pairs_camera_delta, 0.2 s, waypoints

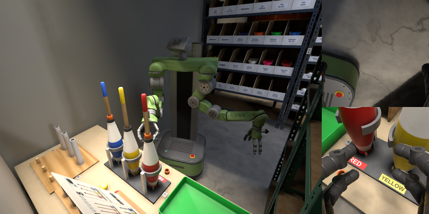R -71 181 882, -6 85 -52, -99 0 11, 46, tips 18 -31 147, 18 31 147, -18 31 147, -18 -31 146. L 674 287 1192, 4 89 45, 1 45 -89, 126, tips 18 74 147, 18 -74 147, -18 -74 147, -18 74 147. Base. Camera 1341, -5 -89 -45

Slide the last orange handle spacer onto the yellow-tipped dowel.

R: position x=+33 y=+39 z=-4 rotation rx=+0.7 ry=+2.7 rz=+1.2 index index_x=+0 index_y=+0 index_z=+0 middle middle_x=+0 middle_y=+0 middle_z=+0 ring ring_x=+0 ring_y=+0 ring_z=+0 | L: position x=+0 y=+0 z=+0 rotation rx=-0.1 ry=+0.0 rz=+0.0 | base forward=+0 left=+0 turn_left=+0.0
